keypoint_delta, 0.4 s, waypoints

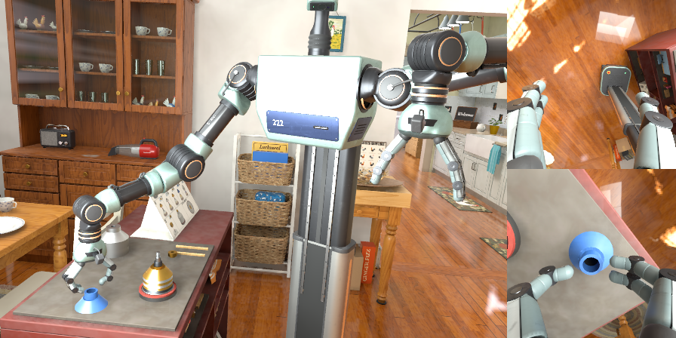R -432 599 1036, -1 100 -1, -72 -1 -70, 46, tips 0 -32 129, 12 31 131, -12 31 131. L 310 167 711, 0 100 0, -82 0 58, 126, tips 0 75 145, 12 -74 147, -12 -74 147. Base. Camera 667, 1 21 98, 100 -5 0

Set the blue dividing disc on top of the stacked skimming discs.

R499500502501500503495500497t500500500i500500500m500500500 L502500500 B500500501
